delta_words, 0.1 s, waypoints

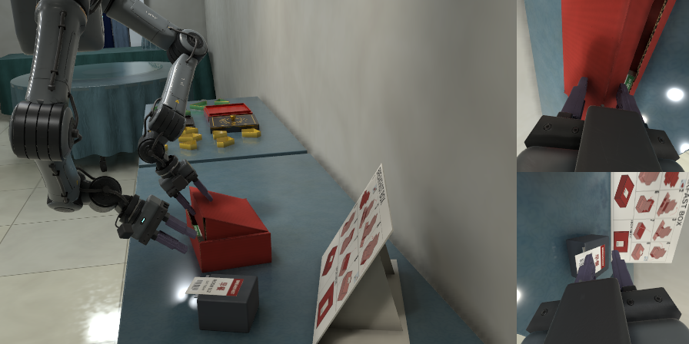R -185 539 1229, 82 57 2, 57 -82 6, 30. L -187 569 1547, 54 83 13, -80 56 -20, 50. Base. Camera 1479, -1 30 95, 100 4 0

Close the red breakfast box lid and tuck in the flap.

R left 38 down 18 near 41 tipaway 2 cw 14 tipright 3 L left 6 down 2 near 1 tipnear 3 tipleft 11 open 9 B501500500
